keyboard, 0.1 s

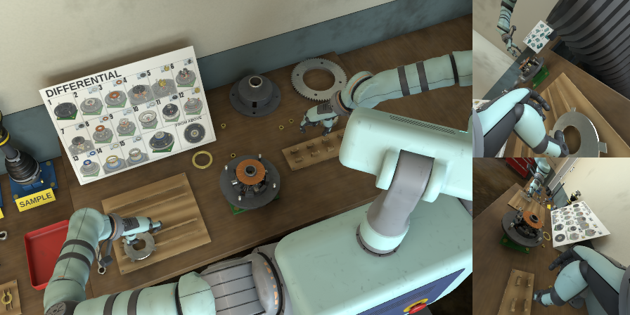R 197 1028 710, 0 100 1, -99 -1 16, 27, tips 13 12 105, 12 67 105, 5 37 62. L -252 1142 456, 8 100 4, -87 9 -49, 26, tips 13 -12 92, 13 -65 92, 6 -37 62. Base. Camera 1180, -1 85 52, 100 1 0

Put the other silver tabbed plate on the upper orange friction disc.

R> x1 L> f2 x5 index 0 5 1
